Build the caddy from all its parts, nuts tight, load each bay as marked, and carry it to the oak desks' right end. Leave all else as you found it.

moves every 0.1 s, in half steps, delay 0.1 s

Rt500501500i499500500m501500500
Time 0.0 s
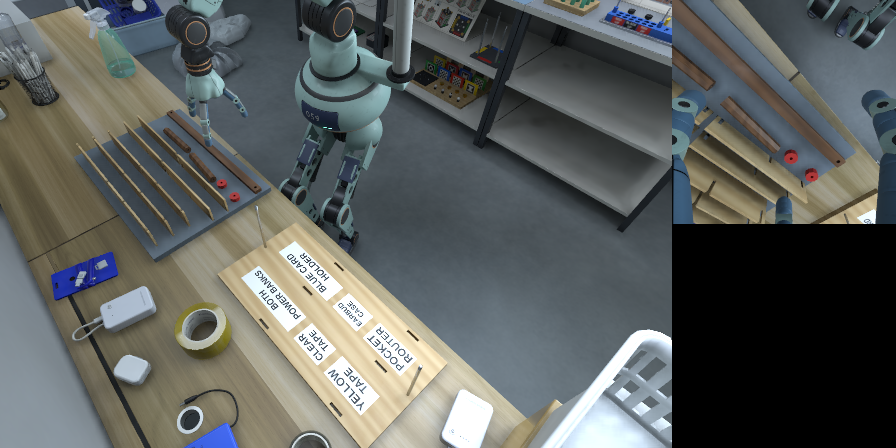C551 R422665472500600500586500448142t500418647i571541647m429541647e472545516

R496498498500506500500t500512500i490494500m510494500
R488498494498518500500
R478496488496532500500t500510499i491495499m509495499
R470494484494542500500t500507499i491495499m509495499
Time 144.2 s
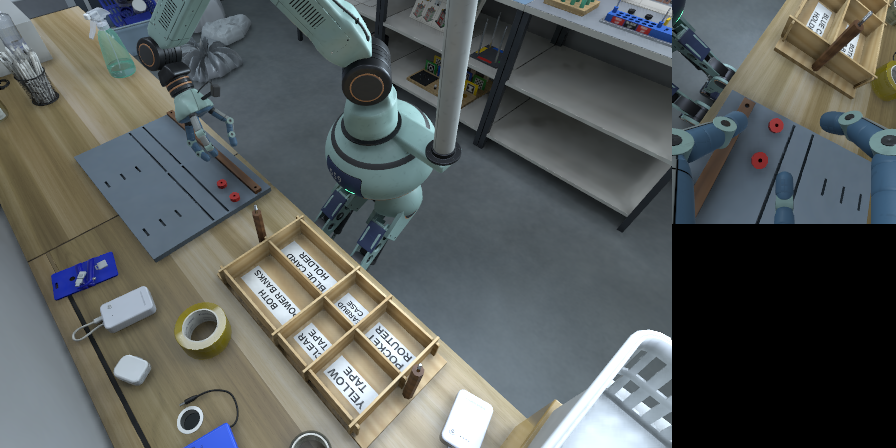C551 R427665448542578453426499432072t500455647i538522647m462522647e463556466

R456542584532498528500
R458550582536498532500
R462554580538500534500
R462554578538500534500
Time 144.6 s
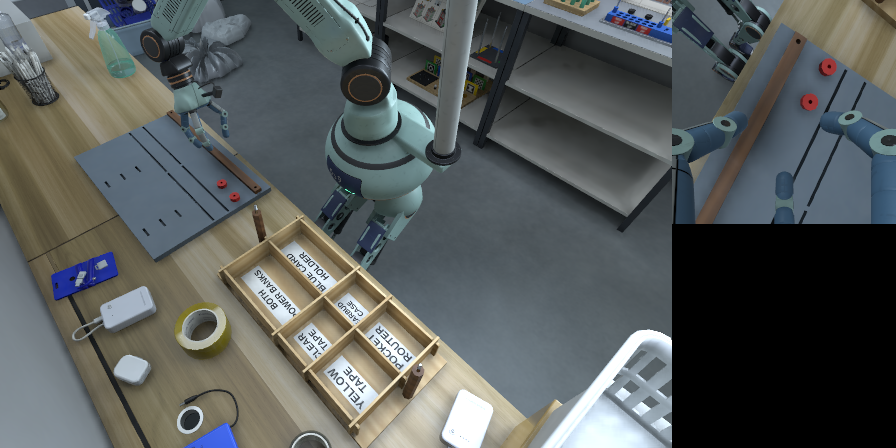C551 R417675467523594475427499432072t500455647i538522647m462522647e464555468

R464548570534500532500
R470542560530500526500
R478534548524500520500
R484524532518500516500
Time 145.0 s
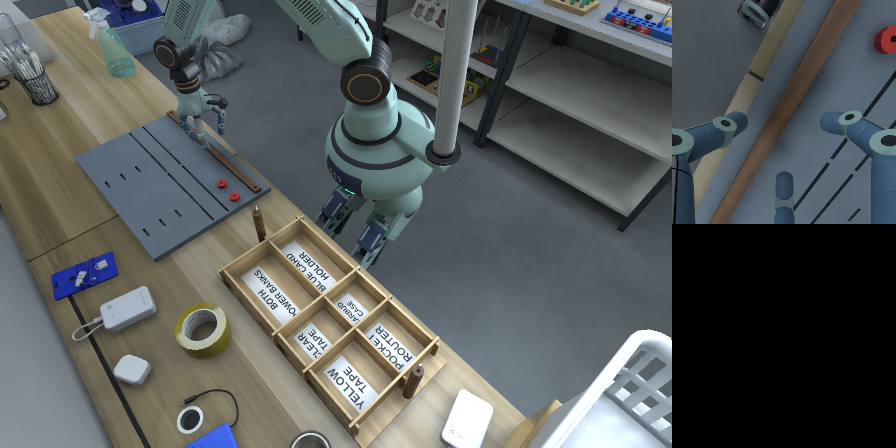C551 R410685482503600497427500432072t500455647i538522647m462522647e463556469

R492514516
R498506504
R500502500502500500500
hold
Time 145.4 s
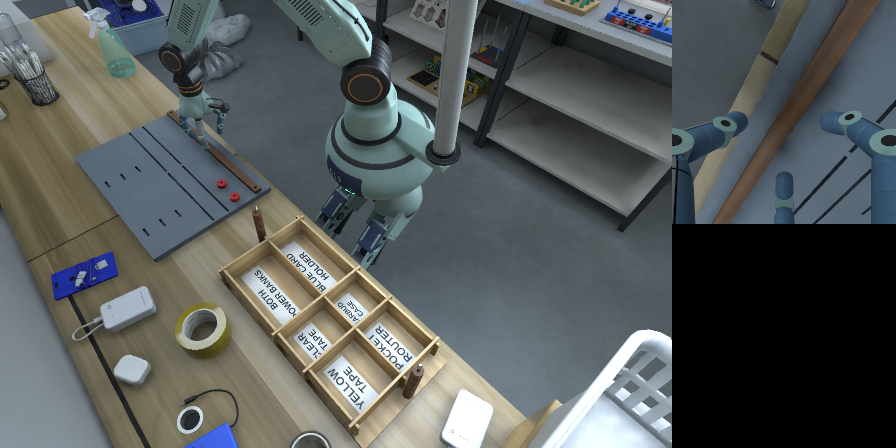C551 R409686483500600500427500432072t500455647i538522647m462522647e463556468

hold
R500516500
R500532500
R500538500500498500500
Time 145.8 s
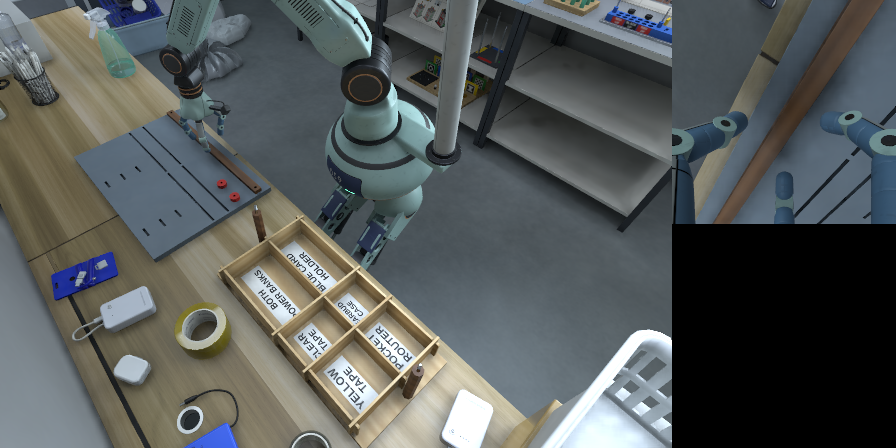C551 R409690483500600500427500432072t500455647i538522647m462522647e461558469

R502534500
R502522500
hold
hold
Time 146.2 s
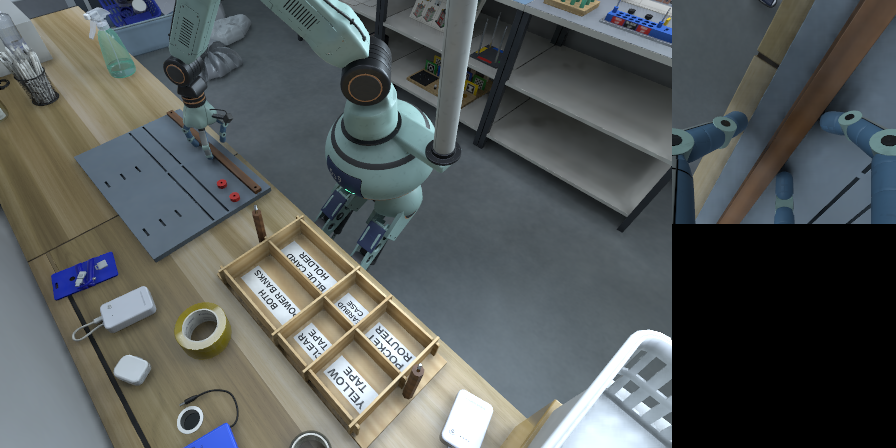C551 R409694483500600500427500431072t500455647i538522647m462522647e458560469

hold
Rt500519501i487492500m513492500
Rt500515503
Rt500516502i488493500
Rt500518499
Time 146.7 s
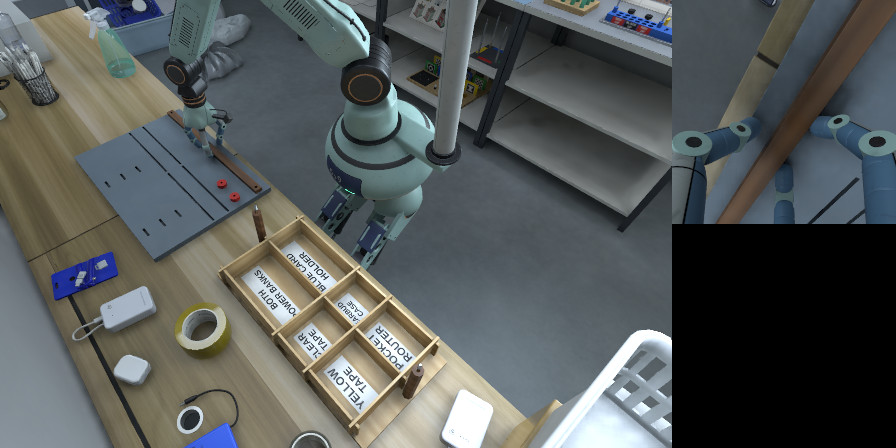C551 R409694483500600500427500431045t500470649i527516647m474516647e458560469

Rt500519498
Rt500520496
Rt500522493m501498500
Rt500524489i499495499m501495499
